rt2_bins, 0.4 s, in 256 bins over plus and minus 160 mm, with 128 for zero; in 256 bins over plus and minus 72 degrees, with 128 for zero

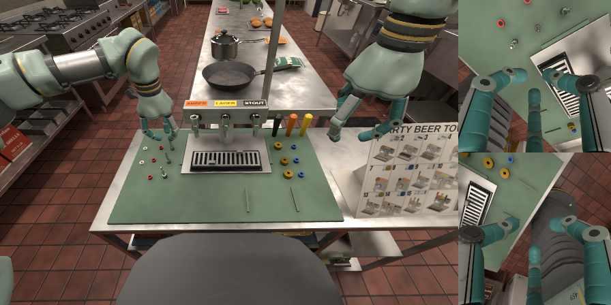R 377 -227 1147, 0 0 -100, -100 -3 0, 45, tips 0 -31 147, 26 15 146, -26 15 146. L 531 200 991, 1 0 -100, 100 1 1, 24, tips 0 20 146, 17 -10 146, -18 -10 146. Base. Head 0 48. Camera 105 0 1383, 67 0 -74, 0 -100 0

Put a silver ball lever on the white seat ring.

0 128 128 128 128 128 128 174 128 128 128 128 128 128 128 128 128 107 149 78 128 128 127 211 128 128 128 128 128 128 128 128 128 128 128 128 128 128
